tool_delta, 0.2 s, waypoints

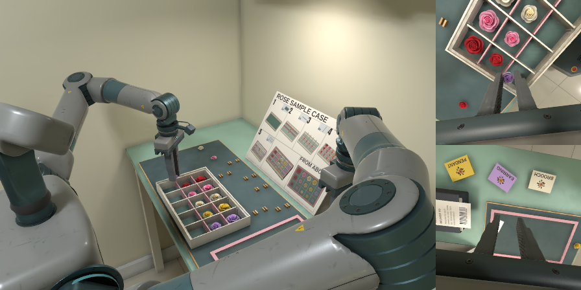R 264 554 583, 0 100 0, -89 0 -46, 34. L -182 643 944, 0 100 1, -31 1 -95, 23. Base. Camera 727, -2 49 87, 100 5 0

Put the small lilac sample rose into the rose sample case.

R500500500500500500500 L545554499499501500492 B500500500
